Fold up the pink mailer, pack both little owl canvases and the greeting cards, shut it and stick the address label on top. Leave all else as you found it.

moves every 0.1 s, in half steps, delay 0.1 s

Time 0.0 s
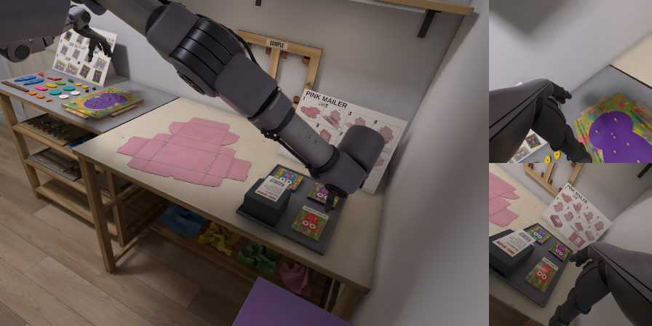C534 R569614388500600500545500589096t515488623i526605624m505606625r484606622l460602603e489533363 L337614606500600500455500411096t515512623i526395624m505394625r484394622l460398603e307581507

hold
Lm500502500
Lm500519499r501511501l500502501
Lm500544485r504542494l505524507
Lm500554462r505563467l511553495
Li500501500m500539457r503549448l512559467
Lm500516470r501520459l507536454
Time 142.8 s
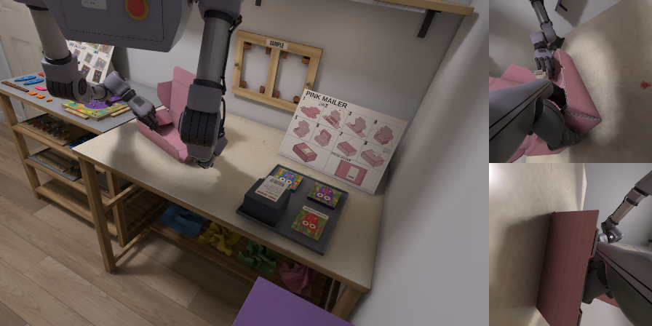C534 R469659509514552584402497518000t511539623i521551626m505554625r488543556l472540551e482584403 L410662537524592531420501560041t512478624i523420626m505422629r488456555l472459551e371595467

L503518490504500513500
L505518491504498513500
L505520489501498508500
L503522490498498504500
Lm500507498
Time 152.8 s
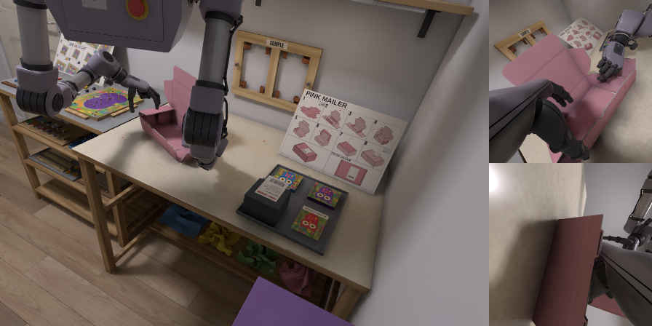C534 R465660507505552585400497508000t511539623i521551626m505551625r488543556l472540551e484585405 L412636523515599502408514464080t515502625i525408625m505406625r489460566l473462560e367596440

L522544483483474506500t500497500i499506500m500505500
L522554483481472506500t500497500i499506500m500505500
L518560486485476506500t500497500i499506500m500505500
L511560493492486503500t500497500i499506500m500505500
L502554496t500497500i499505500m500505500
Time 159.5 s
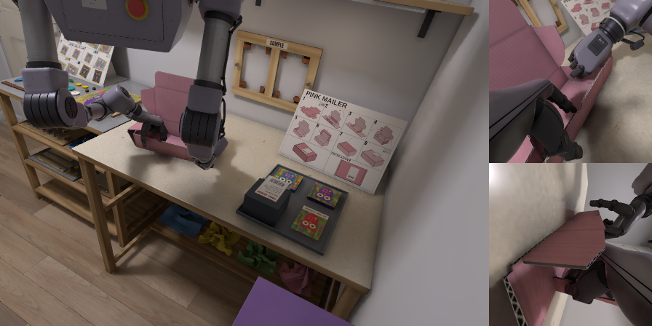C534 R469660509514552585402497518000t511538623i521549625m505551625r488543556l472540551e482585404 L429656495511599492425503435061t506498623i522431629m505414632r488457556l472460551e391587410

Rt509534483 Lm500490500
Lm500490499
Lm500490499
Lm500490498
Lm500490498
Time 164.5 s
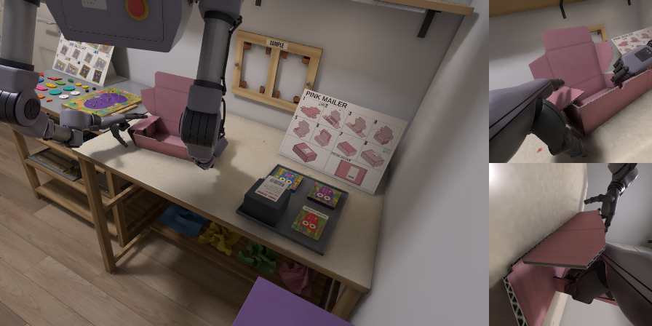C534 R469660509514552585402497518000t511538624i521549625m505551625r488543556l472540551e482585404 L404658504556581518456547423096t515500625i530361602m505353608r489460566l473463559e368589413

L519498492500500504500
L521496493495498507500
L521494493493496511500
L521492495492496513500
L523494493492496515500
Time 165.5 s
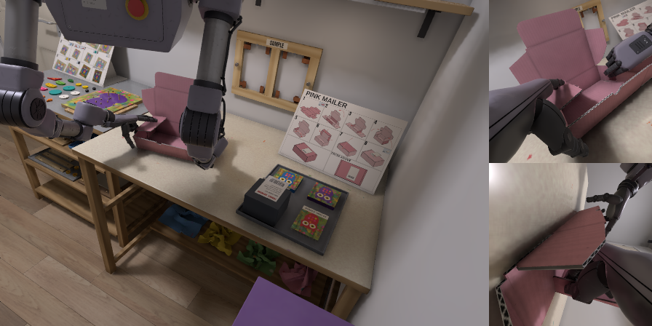C534 R469660509514552585402497518000t511539624i521550625m505551625r488543556l472540551e482585405 L412656501536592513453530417096t515500625i530361602m505351607r489461566l473463559e375585405

Lm500505505
Lm500507506
Lm500509507
hold
L502504496497504496500m500509507
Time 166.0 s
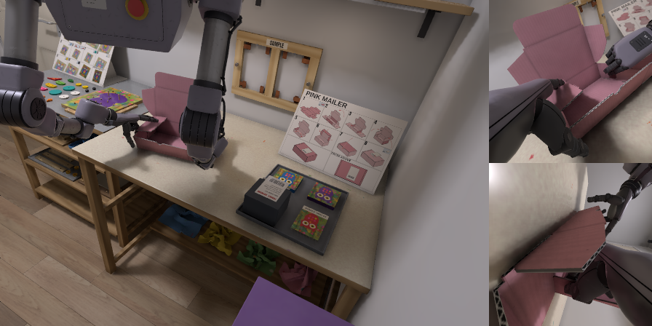C534 R469660509514552585402497518000t511539624i521550625m505551625r488543556l472540551e482585405 L412656501535593513453529417096t515500625i530361602m505353608r489461566l473463559e375585405

L503502494494506485500m500509508
L503500492491510479500
L501500492491510477500m500506506
L501500492492508481500m500503503
Lm500499499
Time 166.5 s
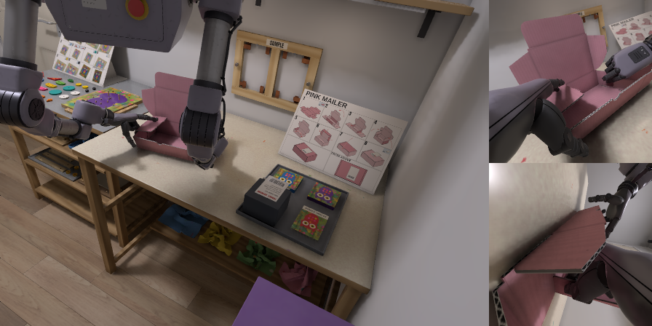C534 R469660509514552585402497518000t511539624i521550625m505551625r488543556l472540551e482585405 L413654500549587507454533418096t515500625i530361602m505357613r489460566l473463559e371587408

L502504496m500495494
L502504498498502500500m500494493
Lm500495495
Lm500499500
Lt503480500m500501502
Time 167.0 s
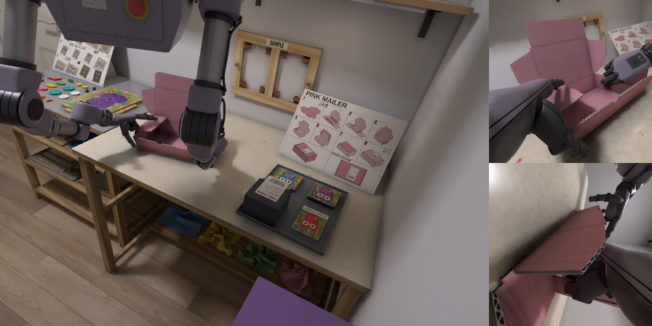C534 R469660509514552585402497518000t511539624i521550625m505551625r488543556l472540551e482585405 L413654500551586506453533418096t515500625i530361602m505351606r489460566l473463559e371587409

Lt504471500m500502502
Lt504474500
Lt502485500
Lt502482498
Lt503479496
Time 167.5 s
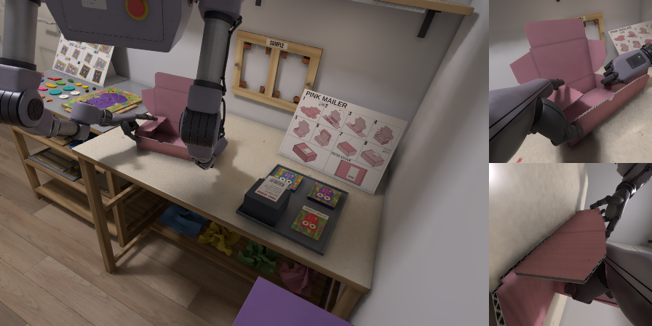C534 R469660509514552585402497518000t511539624i521550625m505551625r488543556l472540551e482585405 L413654500551586505453533418096t519470626i530361602m505353608r489460566l473463559e371587409

Lt503481495
Lt501490496
Lt499501499
Lt498511501
Rt509535481m500488494
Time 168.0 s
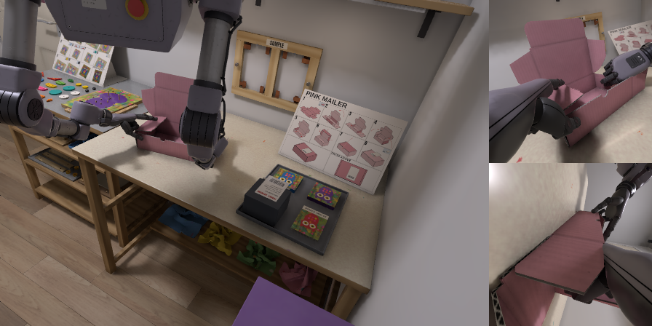C534 R469660509514552585402497518000t511539624i521550625m505551625r488543556l472540551e482585405 L413654500551586505453533418089t521461623i530361602m505353608r489460567l473463559e371587409

Lt498510502
Lt499508501
Lt499505501
Lt500500501
Lt500495500
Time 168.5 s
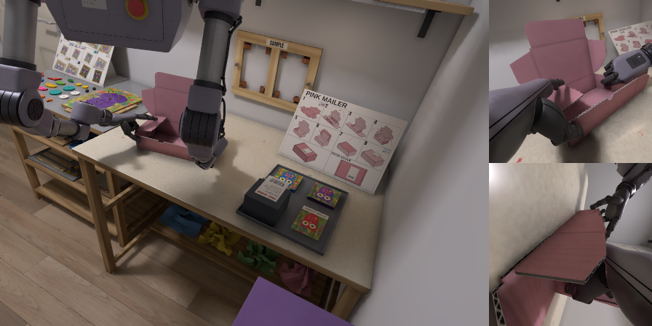C534 R469660509514552585402497518000t511539623i521550625m505551625r488543556l472540551e482585405 L413654500551586505453533418096t519475626i530361602m505353608r489460566l473463559e371587409

Lt501493499
Lt502481497
Lt502482498
Lt502484498
Lt503483496
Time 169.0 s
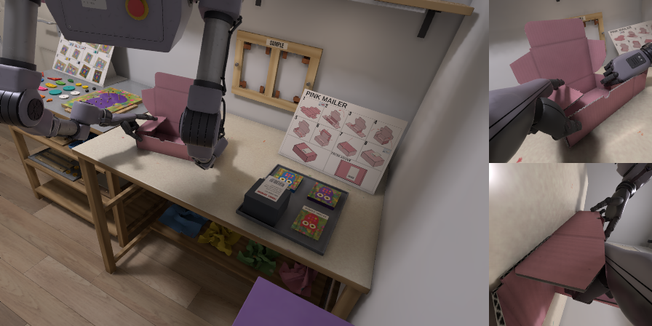C534 R469660509514552585402497518000t511539623i521550625m505551625r488543556l472540551e482585405 L413654500551586505453533418089t520461625i530361602m505353608r489460567l473463559e371587409

hold
Lt502488495
Lt499506500
Lt498509499
Lt498510499
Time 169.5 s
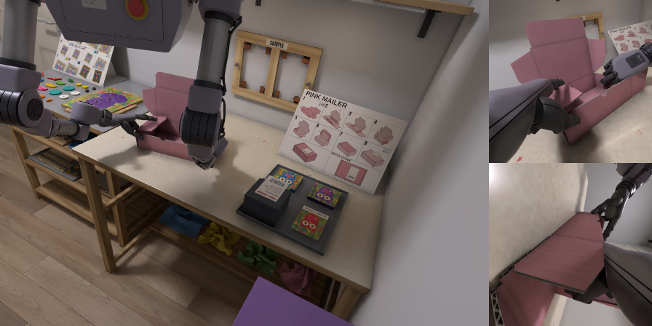C534 R469660509514552584402497518000t511539623i521550626m505551625r488543556l472540551e482585405 L413655499551586505453533418086t521458624i530361602m505353608r489460566l473463559e371587409

Lt498512500
Lt499509501
Lt499502503
Lt501494501
Lt501491500
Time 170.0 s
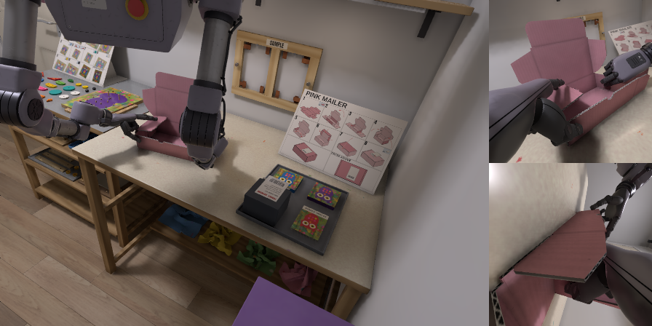C534 R469660509514552585402497518000t511539623i521550626m505551625r488543556l472540551e482585405 L413654500551586505453533418096t519471626i530361602m505353608r489461566l473463559e371587409

Lt502484497i500501501m500504504
Lt503479495i499511509m500514510
Lt503478494i499508507m500514510
Li499513510m500514510
Lt501492496i499513508m500515508
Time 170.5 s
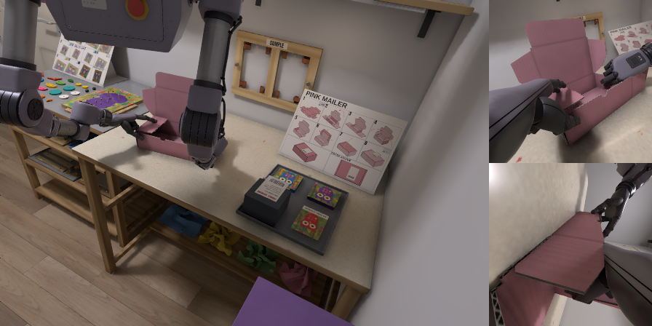C534 R469660509514552585402497518000t511539623i521550626m505551625r488543556l472540551e483585405 L413655499551586505453533418073t522455624i529369609m505365617r489460567l473463559e371587409

Lt500501498i498514508m500515507
Lt499509500i498514507m500516507
Lt498513501i499513506m500516506
Lt497519502i499513504m500514504
hold
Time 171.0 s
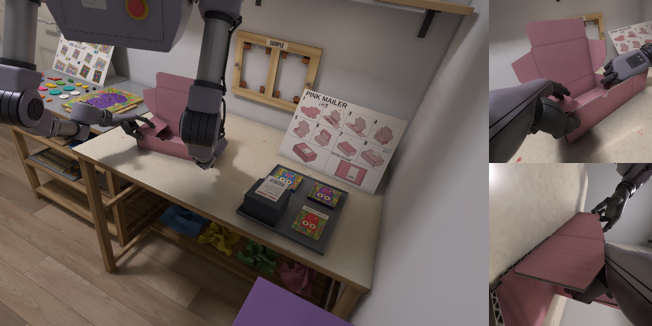C534 R469660509514552585402497518000t511539623i521550626m505551625r488543556l472540551e482585405 L413654500551586505453533418061t520467624i526394623m505387627r489461566l473463559e371587409

Lt500495501i499510503
Lt501489500m500504501
Lm500503501
Lt501496500i500505501m500499498
Lt503482494i499509500m500494495
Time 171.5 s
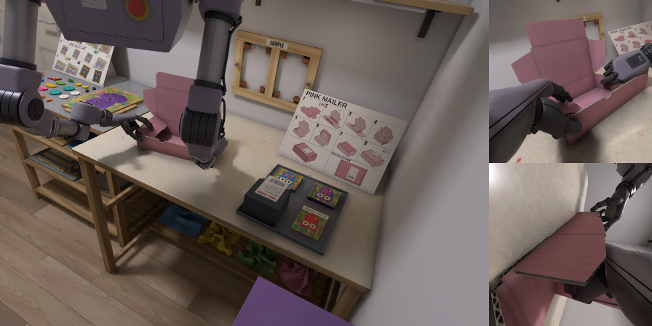C534 R469660509514552585402497518000t511539623i521550626m505551625r488543556l472540551e482585405 L413654500551586505453533418053t520464625i525404625m505388627r489461566l473463559e371587409

hold
Lt501487496i499507500m500495496
Lt499497499i500504500m500502499
Lt498499500i499506500m500507502
Li499508499m500507503
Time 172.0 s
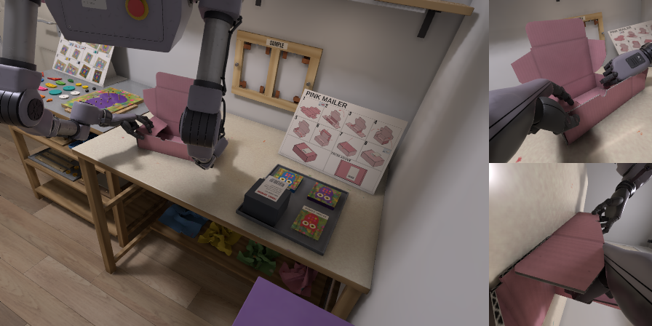C534 R469660509514552585402497518000t511539623i521550626m505551625r488543556l472540551e482585405 L413654499551586505453533418039t522454623i524414625m505385622r489460566l473463559e371587409

hold
hold
hold
Li501489500m500512501
Li501485499m500515502
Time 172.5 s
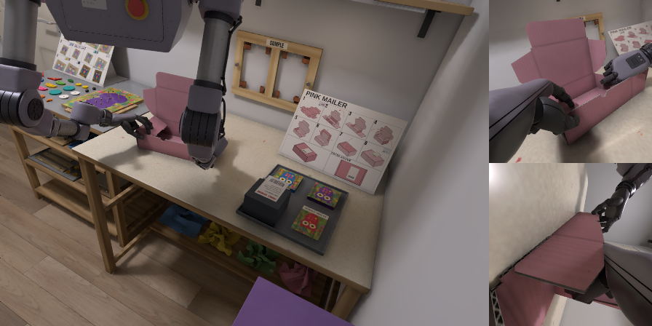C534 R469660509514552585402497518000t511539623i521550626m505551625r488543556l472540551e482585405 L413654499551586505453533418036t521455623i524420625m505389624r489460566l473463559e371587409

Li501486499m500512502
Li500498500m500502501
Li500504501m499496500
Lm499495499
Lm499496499
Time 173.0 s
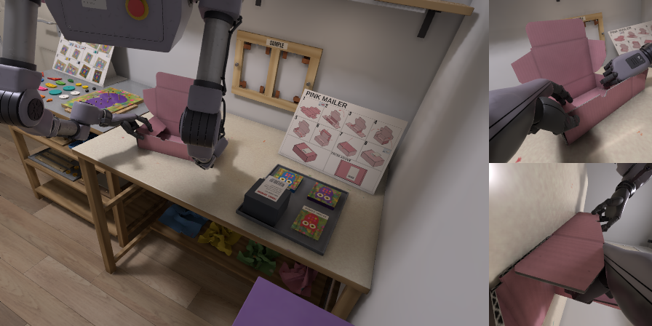C534 R469660509514552585402497518000t511539623i521550626m505551625r488543556l472540551e482585405 L413654499551586505453533418037t521455623i525409625m505396626r489460566l473463559e371587409

hold
hold
hold
Lm500514501
Lm500516501
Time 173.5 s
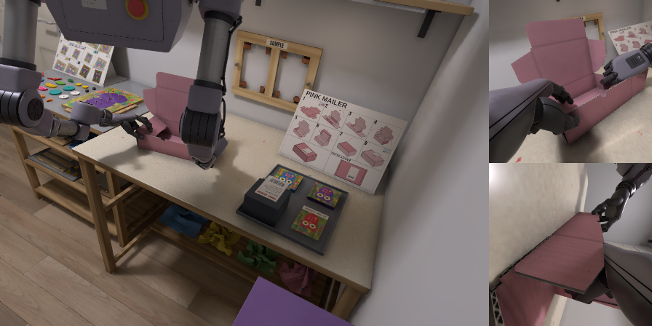C534 R469660509514552585402497518000t511539623i521550626m505551625r488543556l472540551e482585405 L413654499551586505453533418037t521455623i524410625m505395625r489460566l473463559e371587409

Lm500512501
Lm500501500
Lm499495500
Lm499494500
Lm499495500r500501500
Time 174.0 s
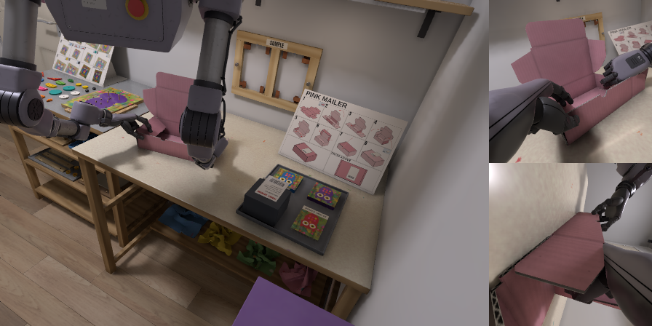C534 R469660509514552585402497518000t511539623i521550626m505551625r488543556l472540551e482585405 L413654499551586505453533418034t521455623i524410625m505400626r489460566l473463559e371587409

Rt508534483m500487493
hold
hold
L502504498501498504500
L504506499503498508500
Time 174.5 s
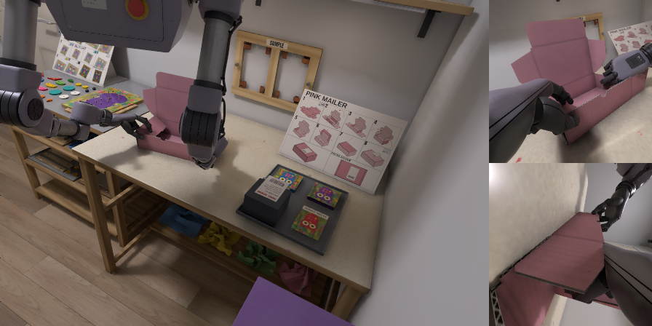C534 R469660509514552585402497518000t511539623i521550626m505551625r488543556l472540551e482585405 L413654499550586506453533418036t521455623i524410625m505398626r489461567l473463559e371587408

L504506497502496512500
L504506497502496512500
L505508495502496512500
L505508495504496513500
L507508495502496512500m500501500
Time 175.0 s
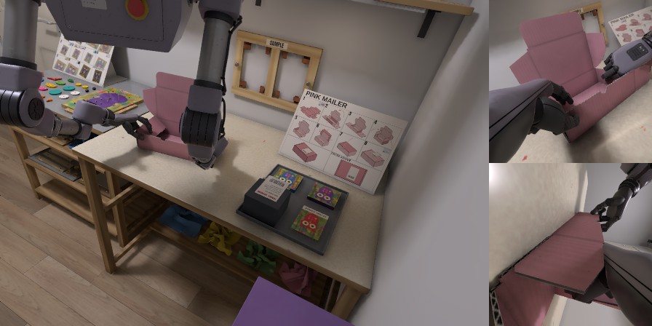C534 R469660509514552585402497518000t511539623i521550626m505551625r488543556l472540551e482585405 L413655499540591511453530417036t521455623i524410625m505397626r489461567l473463559e374585405

L507510495502498512500
L507510493502498512500
L505510495503496510500
L503510494501498506500
hold
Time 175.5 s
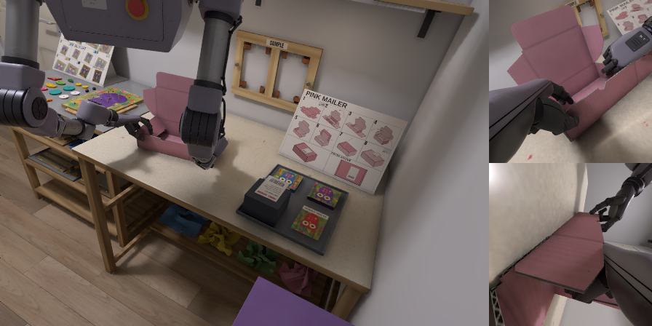C534 R469660509514552585402497518000t511539623i521550626m505551625r488543556l472540551e482585405 L413656499532594514453529417036t520455623i524410625m505397625r489461567l473463559e378584403

L500508496498500502500
hold
hold
L501508494500498504500
L499510494499498506500
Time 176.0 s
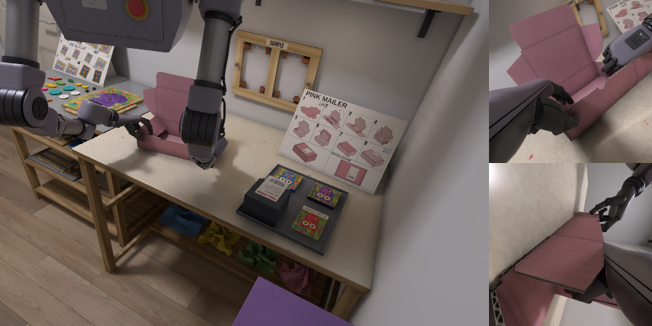C534 R469660509514552585402497518000t511539623i521550626m505551625r488543556l472540551e482585405 L413656499530594515453528416036t520454623i524410625m505397625r489461567l473463559e378583402

L499510494499498508500
L497510494501498510500
L499510494501498510500
L499508494501498510500
L499508494499498506500
